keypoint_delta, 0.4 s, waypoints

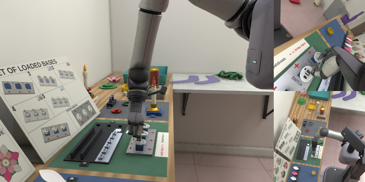R 7 314 638, 2 99 17, -14 17 -98, 12, tips 14 22 91, 15 57 92, 6 36 62, -8 34 55. Base. Camera 353, 0 25 97, 100 1 0

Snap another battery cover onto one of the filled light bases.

R500504500500501497501500506t500500500i500499500m500500499r500500500 B500500500
